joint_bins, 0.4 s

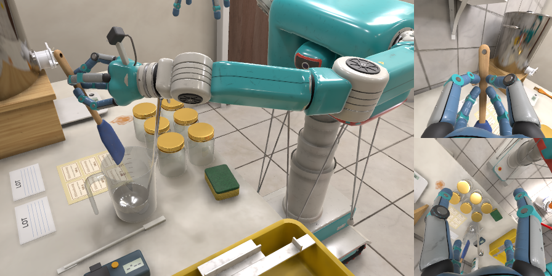R joints 138 45 -96 77 135 -97 -32, 437 -92 397, 0 0 -100, 0 100 0, 126, tips 0 -73 123, 72 0 123, 0 72 123, -72 0 123. L joints 94 35 -67 46 -52 18 -74, 787 74 352, 74 -66 -13, -31 -50 81, 18, tips 0 16 122, 16 0 121, 0 -16 121, -16 0 122. Torso joints 324. Camera 861 669 633, -40 -70 -59, -87 50 -1

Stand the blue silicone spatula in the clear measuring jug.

128 128 128 128 128 128 128 255 128 128 128 128 128 128 128 128 128 128 128 128 108 116 144 115 132 143 100 5 128 128 128 128 128 128 128 128 128 128 128 128 128
